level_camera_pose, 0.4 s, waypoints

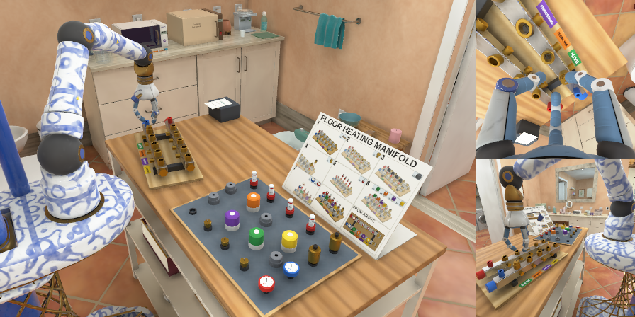R -346 649 1369, -1 100 1, -68 -1 73, 37, tips 0 -26 146, 23 13 146, -23 13 147. Base. Camera 801, 1 52 85, 100 -1 0
R414662592499600501432499573037t500500500i500500500m500500500 B500500500

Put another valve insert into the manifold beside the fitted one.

R431663560499600500474500597036i499499500
